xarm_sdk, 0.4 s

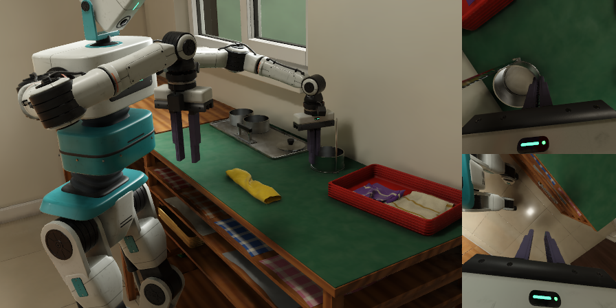R 402 -162 262, 0 0 -100, 100 1 0, 29. L 527 451 36, 0 0 -100, -75 -67 0, 4. Base. Camera 1006 -1166 702, -41 84 -35, 91 42 -5
right.set_servo_cartesian([402.0, -161.7, 262.1, -179.7, 0.2, 90.4])
right.set_gripper_position(196)
left.set_servo_cartesian([527.1, 451.4, 35.9, -180.0, 0.1, -48.2])
left.set_gripper_position(23)
base.move(0.0, 0.0, 0.0)

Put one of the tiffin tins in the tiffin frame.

right.set_servo_cartesian([401.9, -161.7, 262.3, -179.7, 0.2, 90.4])
left.set_servo_cartesian([527.2, 451.5, 35.8, -179.9, 0.1, -48.2])
left.set_gripper_position(129)
